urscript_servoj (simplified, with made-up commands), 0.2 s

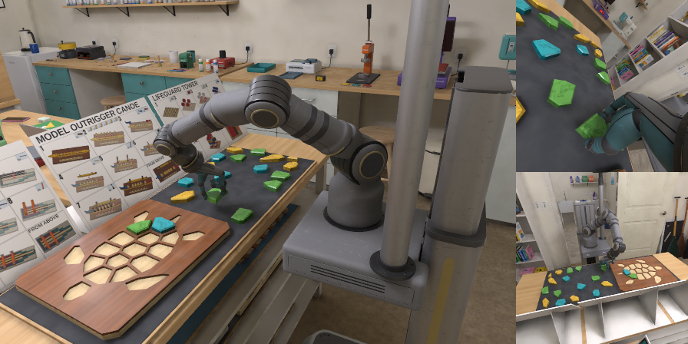R joints -48 49 -46 86 8 84 132, 448 44 64, 0 1 -100, -63 -77 -1, 23, tips 13 14 105, 13 63 105, 6 38 53. Torso joints 505. Base. Camera -116 824 589, 43 -79 -44, -89 -46 -4
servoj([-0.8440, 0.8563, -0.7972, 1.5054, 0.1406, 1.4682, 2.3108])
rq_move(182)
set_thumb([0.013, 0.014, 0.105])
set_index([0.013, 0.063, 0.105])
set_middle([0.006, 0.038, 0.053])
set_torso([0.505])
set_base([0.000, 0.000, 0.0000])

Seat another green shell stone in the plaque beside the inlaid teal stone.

servoj([-0.9648, 0.7615, -0.7945, 1.5852, -0.0011, 1.3651, 2.1687])
rq_move(230)
set_thumb([0.014, 0.029, 0.102])
set_index([0.015, 0.048, 0.102])
set_base([0.000, 0.000, 0.0002])
